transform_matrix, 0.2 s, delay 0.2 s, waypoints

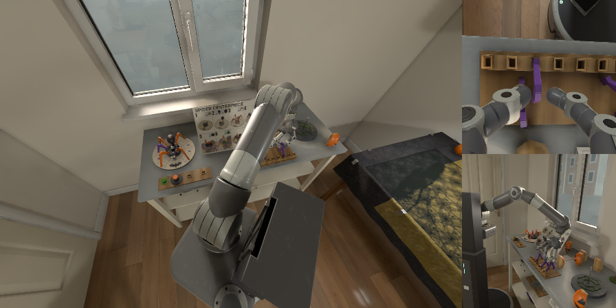R -34 -614 96, -16 31 -94, 76 65 8, 17, tips 0 -21 176, 30 125 157, 0 19 179, -30 125 157. Base. Head -63 53. Camera -27 90 829, 27 -54 -80, -89 -45 0
matrix: -0.634 0.756 -0.163 -0.034 0.696 0.650 0.306 -0.614 0.337 0.080 -0.938 0.096; gripper: 0.017; thumb: 0.000 -0.021 0.176; index: 0.030 0.125 0.157; middle: 0.000 0.019 0.179; ring: -0.030 0.125 0.157
base: 0.000 0.000 0.000
head: -1.102 0.924

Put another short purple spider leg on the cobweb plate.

matrix: -0.641 0.748 -0.171 -0.034 0.690 0.660 0.296 -0.614 0.335 0.072 -0.940 0.086; gripper: 0.016; middle: 0.000 0.018 0.178
base: 0.001 0.000 0.001
head: -1.101 0.924
